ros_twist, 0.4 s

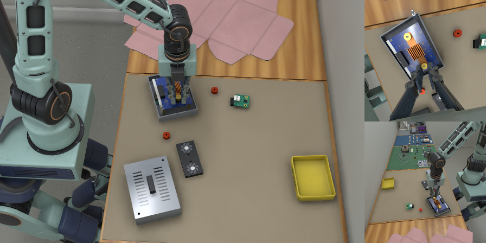R 347 133 62, 0 0 -100, 100 8 0, 14. Base. Camera 417 -712 1176, -4 56 -82, 100 6 -1

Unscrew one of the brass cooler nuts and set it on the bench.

twist: {linear: {x: 0.013, y: 0.010, z: 0.000}, angular: {x: -0.01, y: 0.00, z: 2.12}}
gripper: {position: 0.000}
cmd_vel: {linear: {x: 0.000, y: 0.000}, angular: {z: 0.000}}
